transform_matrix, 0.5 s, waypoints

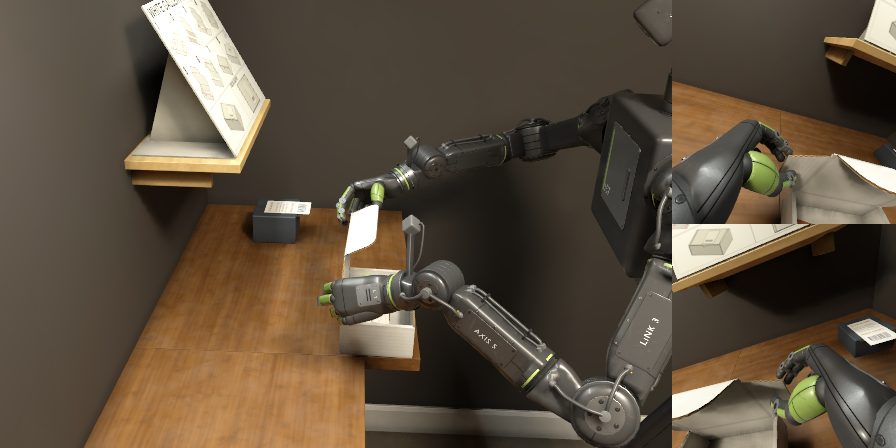R 568 -217 964, 27 77 -58, 95 -32 1, 25, tips 15 26 124, 24 67 125, 6 67 125, -10 40 66, -21 39 59. L 560 93 958, 30 -76 -57, -93 -37 0, 19, tips 15 -30 125, 23 -64 126, 6 -64 126, -10 -40 67, -22 -39 60. Base. Camera 462 1174 1593, 9 -90 -42, -99 -11 3
right matrix: 0.175 0.948 0.265 0.568 0.549 -0.318 0.773 -0.217 0.818 0.010 -0.576 0.964; gripper: 0.025; thumb: 0.015 0.026 0.124; index: 0.024 0.067 0.125; middle: 0.006 0.067 0.125; ring: -0.010 0.040 0.066; little: -0.021 0.039 0.059
left matrix: 0.215 -0.928 0.305 0.560 -0.531 -0.373 -0.761 0.093 0.819 0.002 -0.573 0.958; gripper: 0.019; thumb: 0.015 -0.030 0.125; index: 0.023 -0.064 0.126; middle: 0.006 -0.064 0.126; ring: -0.010 -0.040 0.067; little: -0.022 -0.039 0.060
base: 0.000 0.000 0.000

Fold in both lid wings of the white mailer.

right matrix: 0.178 0.946 0.270 0.567 0.548 -0.323 0.772 -0.209 0.817 0.010 -0.576 0.964; gripper: 0.013; thumb: 0.015 0.032 0.124; index: 0.024 0.059 0.125; middle: 0.006 0.059 0.125
left matrix: 0.213 -0.930 0.299 0.559 -0.533 -0.367 -0.762 0.085 0.819 0.003 -0.574 0.958; gripper: 0.000; thumb: 0.015 -0.039 0.125; index: 0.023 -0.052 0.126; middle: 0.006 -0.054 0.125; ring: -0.010 -0.040 0.066; little: -0.021 -0.039 0.060
